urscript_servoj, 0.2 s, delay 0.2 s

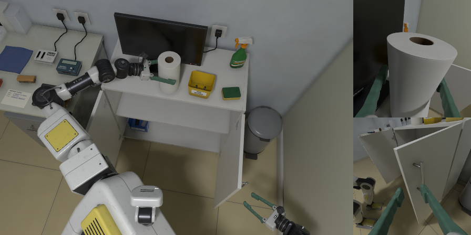R joints 118 47 -87 80 -48 48 -143, 660 -174 260, -13 89 -44, 99 14 0, 44. L joints 137 99 -88 110 -24 13 -92, 679 547 488, 87 -38 -30, -40 -92 0, 124. Torso joints 165. Camera 211 -105 1577, 28 34 -90, 82 -58 3
servoj([2.0606, 0.8162, -1.5113, 1.3917, -0.8415, 0.8451, -2.4979]) # right
rq_move(164) # right
servoj([2.3919, 1.7251, -1.5272, 1.9148, -0.4232, 0.2240, -1.6138]) # left
rq_move(0) # left
set_torso([0.165])

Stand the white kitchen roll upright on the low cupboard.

servoj([2.0605, 0.8174, -1.5105, 1.3940, -0.8413, 0.8442, -2.4972]) # right
servoj([2.3911, 1.7486, -1.5170, 1.9268, -0.4310, 0.2366, -1.6143]) # left
